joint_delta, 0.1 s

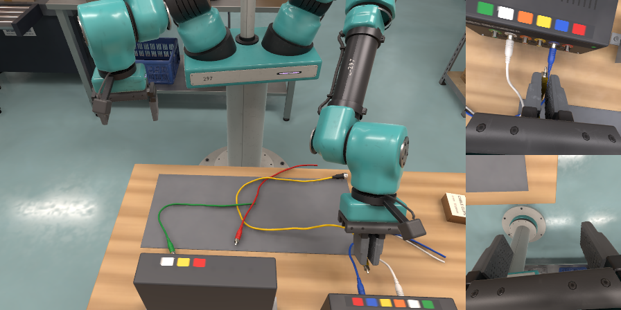R joints 1 25 111 -28 47 18, 563 -348 978, 0 0 -100, 0 -100 0, 94. L joints -13 65 65 -46 27 36, 893 68 885, 53 -8 -84, -15 -99 0, 10. Camera 1145 -199 1425, -69 8 -72, 12 99 0

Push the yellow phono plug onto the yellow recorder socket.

L509536432542518443491
